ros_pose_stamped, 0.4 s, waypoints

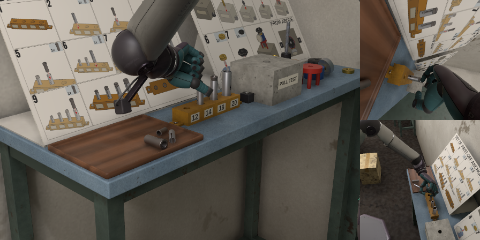R 515 -253 68, -58 -64 -51, 71 -70 8, 15, tips 17 26 106, 17 69 107, 6 43 74, -10 40 66, -22 39 60. Camera 87 649 364, 45 -82 -34, -88 -48 0
pose: {position: {x: 0.5154, y: -0.2531, z: 0.0683}, orientation: {x: 0.809, y: 0.314, z: -0.445, w: 0.221}}
gripper: {position: 0.0152}
thumb: {thumb_x: 0.0171, thumb_y: 0.0259, thumb_z: 0.1064}
index: {index_x: 0.0171, index_y: 0.0689, index_z: 0.1072}
middle: {middle_x: 0.0062, middle_y: 0.0433, middle_z: 0.0739}
ring: {ring_x: -0.0098, ring_y: 0.0403, ring_z: 0.0659}
little: {little_x: -0.0216, little_y: 0.0388, little_z: 0.0598}

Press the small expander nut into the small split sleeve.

pose: {position: {x: 0.5179, y: -0.2024, z: 0.0658}, orientation: {x: 0.897, y: 0.250, z: -0.331, w: 0.150}}
gripper: {position: 0.0165}
thumb: {thumb_x: 0.0172, thumb_y: 0.0250, thumb_z: 0.1064}
index: {index_x: 0.0167, index_y: 0.0696, index_z: 0.1080}
middle: {middle_x: 0.0066, middle_y: 0.0433, middle_z: 0.0737}
ring: {ring_x: -0.0099, ring_y: 0.0402, ring_z: 0.0658}
little: {little_x: -0.0214, little_y: 0.0388, little_z: 0.0598}
